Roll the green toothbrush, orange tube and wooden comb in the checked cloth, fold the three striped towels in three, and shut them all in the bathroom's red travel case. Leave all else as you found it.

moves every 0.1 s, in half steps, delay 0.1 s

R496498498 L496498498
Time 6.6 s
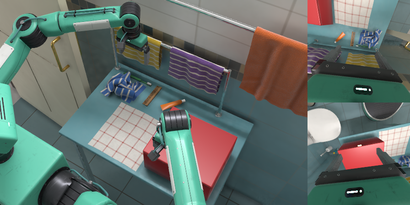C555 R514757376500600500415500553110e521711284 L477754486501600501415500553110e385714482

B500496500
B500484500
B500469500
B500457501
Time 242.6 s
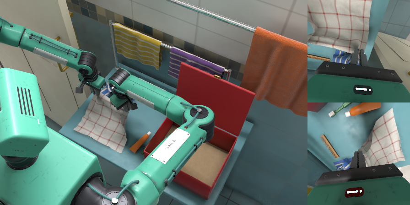C555 R469808459504600506424507436003e533733393 L433807481504600506415500553007e350708479

R520524524499516502500 L518520523497500501500
R519524522498516504500 L518520523
R517526521498516504500 L518520523499500502500
R516528523497516501500 L517522521497500503500
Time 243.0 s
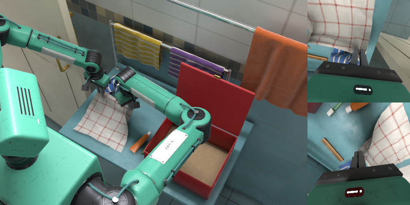C555 R473814465502600504416504446003e531737394 L437812487503600504415500553007e355712480

R516528523497516501500 L517522521
R515526520499514502500 L516520518497500501500
R513524515499510502500 L513516515497500501500e528510502
R511518509497508501500 L509512509e522508501
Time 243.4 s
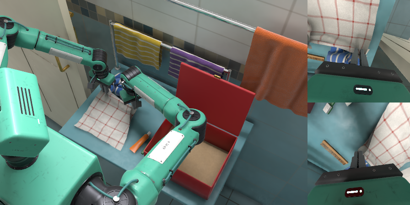C555 R476820470501600501410502456003e527741395 L441817492501600501415500553006e361716480

R508512506499506502500 L506508505499500502500
R503504503 L503504503
R500500500500502500500
hold
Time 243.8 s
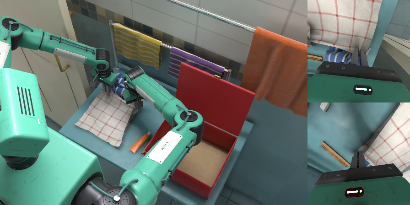C555 R478824472500600500408500460003e526743395 L442820494500600500415500553006e364717480

hold
hold
hold
R502498496500500500524 L501498498500500500523
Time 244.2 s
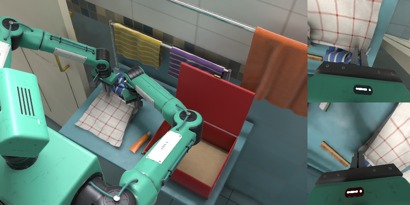C555 R478824472500600500408500460003e525743396 L442820494500600500415500553006e364717480

hold
L500498496
R499498497
hold
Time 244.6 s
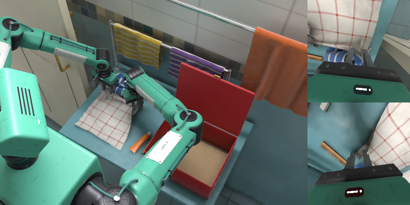C555 R478824472500600500408500460027e525743396 L442820494500600500415500553029e364717480

hold
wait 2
R503486499502506501500 L501480498
R507472499502514501500 L501460498
R509460500500520500500 L501444498
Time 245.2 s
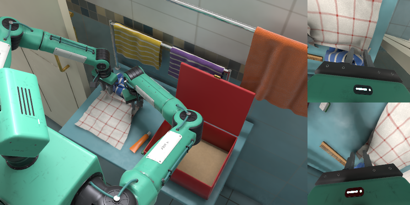C555 R478823472500600500408500462027e526742396 L442819494500600500415500553029e363716480

R509456500500526500500 L497438497502500501500
R506462501500528500500e504494502 L494442495e489468500
R506470501500528500497e504492500 L492446490500500500503e487470499
R504474500500528500500 L483450479e477474496
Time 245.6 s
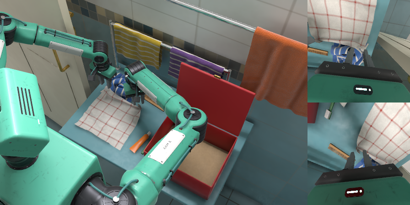C555 R480815473500600500402500479027e528739395 L442807494500600501415500553029e360710480

R504476500500528500500 L475454469
R502480496500528500500 L464458458
R502482496500528500497 L460462453
R501488498500526500500 L459470451
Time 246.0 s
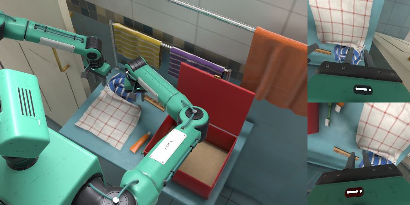C555 R480810473500600500400500501024e529737395 L436797488501600500415500553032e352704479

R503492499500522500500 L462478452e465486491
R503494499500518500500 L469484462
R501496498502512501500 L477488472
L488494483
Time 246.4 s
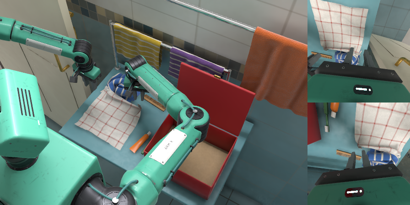C555 R481808473500600500402500518021e530736395 L428792478501600501415500553032e342701477

R502498496500502500500
hold
hold
R503498499500508500500
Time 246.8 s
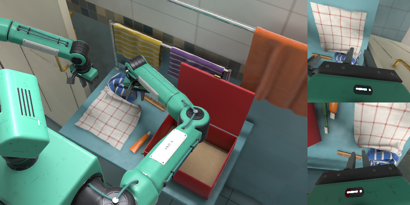C555 R481808473500600500402500521021e530736395 L427791477500600500415500553032e341701476

R506498501500518500504
R509498504500528500500
R513498506500534500500
R513500506499538502500
